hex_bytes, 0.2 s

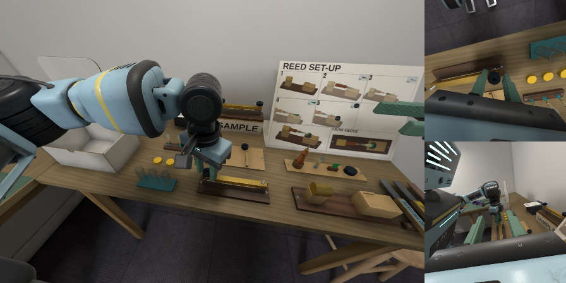R 294 120 191, -98 0 17, 17 -1 98, 48. L -15 316 230, 1 100 -1, -81 1 59, 34. Base. Camera 380, 0 67 75, 100 0 0

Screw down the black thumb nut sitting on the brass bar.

8008008008008008008F38097FA7FE7EA7FA263B1A800800800
